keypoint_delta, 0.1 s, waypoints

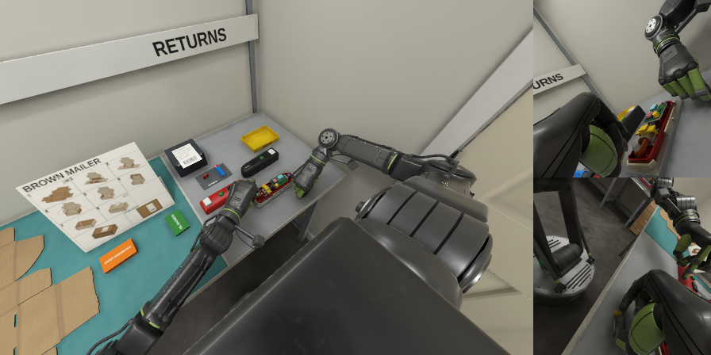R 136 592 382, -4 100 -5, -72 -6 -69, 1, tips 18 33 107, 19 54 110, 6 45 63, -10 43 56, -22 41 50. L -37 532 362, 25 73 64, -25 69 -68, 0, tips 21 -44 80, 17 -47 124, 6 -44 74, -10 -40 66, -22 -38 60. Base. Head -39 52. Camera 594, 0 78 62, 100 0 0

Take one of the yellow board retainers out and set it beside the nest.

R500501500497499497503500503t500502499i500498499m500499500r500500500l500500500 L500500500500501500500501500t500499500i499499501m500500500r500500500l500499501 B500500501 E501500
